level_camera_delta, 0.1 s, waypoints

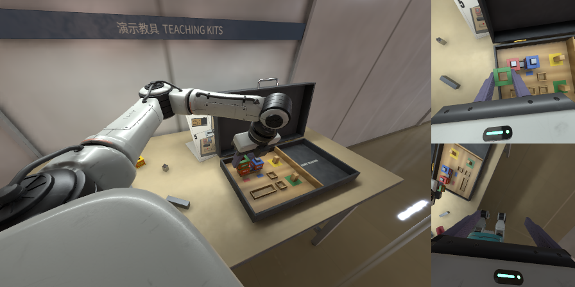R 341 59 63, 0 100 0, 66 0 -75, 128. L 95 364 393, -15 92 36, 93 0 38, 44. Base. Head 49 36. Camera 1294, 0 58 81, 100 0 0

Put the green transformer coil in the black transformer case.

R500500500500500500500 L592507495500499500494 B500500500 E498499
